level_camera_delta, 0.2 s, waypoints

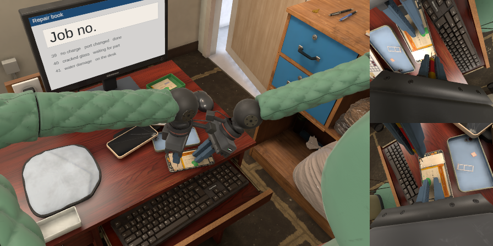R 73 803 649, -66 73 -18, -27 0 96, 13. L 9 767 616, -2 100 1, -26 0 -97, 13. Base. Camera 824, 3 71 70, 100 -4 0

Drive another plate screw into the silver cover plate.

R501512499500500498501 L499497501500500500487 B500500500
